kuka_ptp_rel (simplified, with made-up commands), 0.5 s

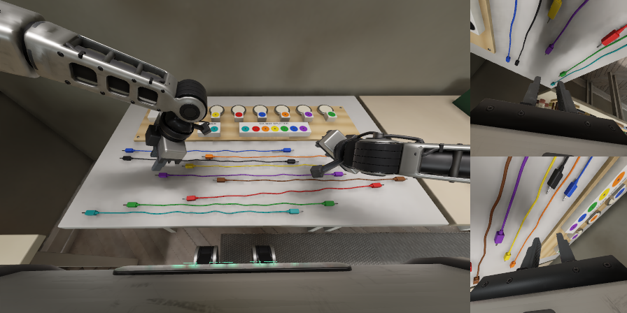R joints 82 73 -113 135 20 -68 -49, 410 -287 75, 66 -13 -74, 58 72 39, 32. L joints 106 24 -123 113 96 -99 14, 345 205 118, -10 61 -79, -95 -30 -11, 32. Torso joints 383. Base. Head -1 55. Camera 112 -1 465, 57 -1 -82, -1 -100 0

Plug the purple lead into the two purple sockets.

R: PTP_REL {A1 1.55, A2 -13.48, A3 1.98, A4 -8.63, A5 24.44, A6 -26.78, A7 17.82}
L: PTP_REL {A1 -4.99, A2 -3.88, A3 -4.68, A4 -2.40, A5 -7.05, A6 1.03, A7 -7.90}
